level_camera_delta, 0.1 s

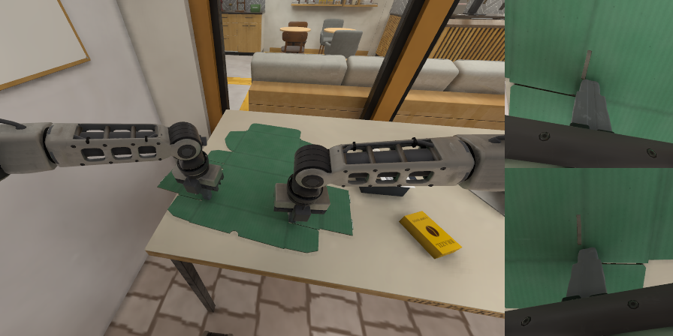R 105 428 274, 1 99 15, 100 0 -7, 0. L -130 428 348, 4 99 14, 96 0 -27, 0. Base. Head 5 43. Camera 444, 0 68 73, 100 0 0

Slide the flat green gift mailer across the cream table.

R505505489499493500500 L500506475499493500500 B500500500 E500500
